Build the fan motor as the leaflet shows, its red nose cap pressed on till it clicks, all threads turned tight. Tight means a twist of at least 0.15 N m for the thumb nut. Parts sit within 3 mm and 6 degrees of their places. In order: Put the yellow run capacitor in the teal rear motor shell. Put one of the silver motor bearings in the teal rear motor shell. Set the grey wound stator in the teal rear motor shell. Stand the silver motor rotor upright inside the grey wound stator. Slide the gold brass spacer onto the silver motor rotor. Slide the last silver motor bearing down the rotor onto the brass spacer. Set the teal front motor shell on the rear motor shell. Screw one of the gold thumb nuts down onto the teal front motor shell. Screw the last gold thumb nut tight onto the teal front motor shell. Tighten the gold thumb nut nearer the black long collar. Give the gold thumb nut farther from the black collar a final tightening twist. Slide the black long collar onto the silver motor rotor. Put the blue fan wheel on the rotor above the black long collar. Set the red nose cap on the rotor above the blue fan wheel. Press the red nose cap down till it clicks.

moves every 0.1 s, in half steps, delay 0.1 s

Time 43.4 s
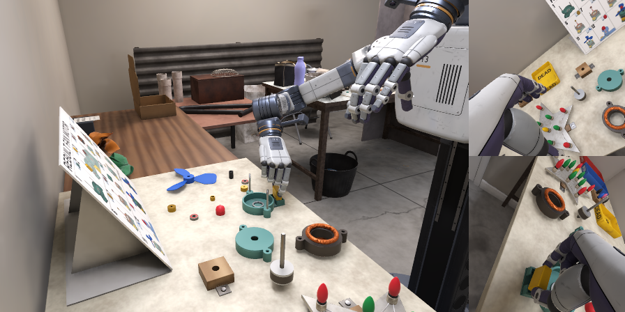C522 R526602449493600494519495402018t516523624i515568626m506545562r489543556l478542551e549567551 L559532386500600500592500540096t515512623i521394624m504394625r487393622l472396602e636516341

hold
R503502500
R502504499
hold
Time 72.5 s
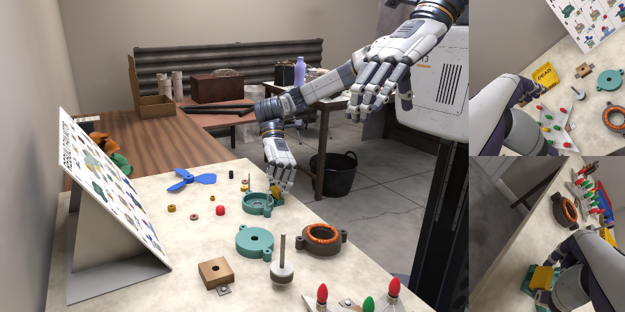C522 R527603450479597486542496409019t514523624i514569626m507545563r490543556l478542551e551568553 L559531386500600500592500540096t515512623i521394624m504394625r487393622l472396602e636515341

R500498500500500500500
hold
hold
hold
R503500503495500512500
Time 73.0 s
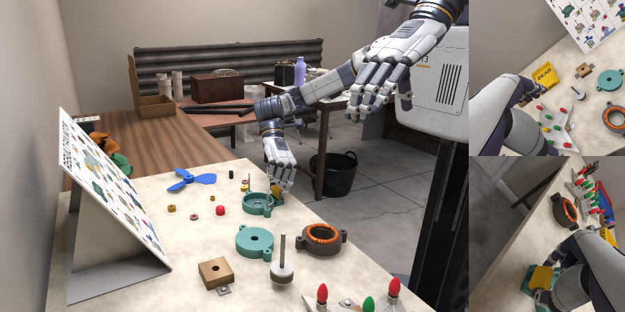C522 R527603451479597486542496409019t515523624i515568626m507545563r490543556l478542551e551568553 L559532386500600500592500540096t515512623i521394624m504394625r487393622l472396602e636516341

R505500503490498525500
R507498505489498530500
R507496502488498529500
R504500502492498518500
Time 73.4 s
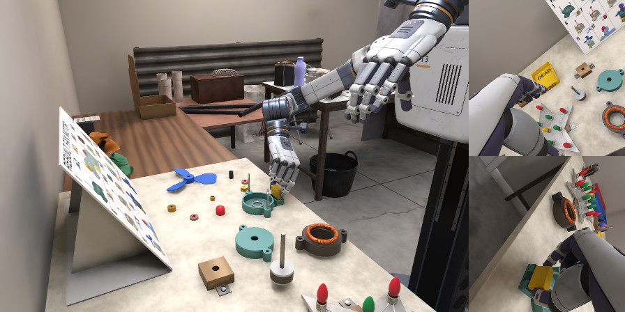C522 R527602451466592481543497410019t515523624i515568626m507545563r490543556l478542551e553569558 L559532386500600500592500540096t515512623i521394624m504394625r487393622l472396602e636516341

R501500502
hold
hold
hold
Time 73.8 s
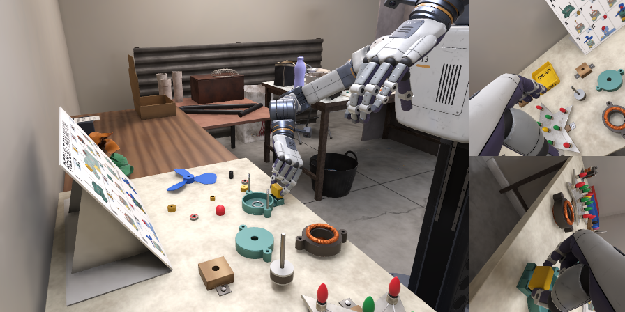C522 R527602451459588478544498410019t515523624i515568626m507545563r490543556l478542551e555569560 L559532386500600500592500540096t515512623i521394624m504394625r487393622l472396602e636516341

R502502499
R500504497
R499504498
R500504500
R500504500
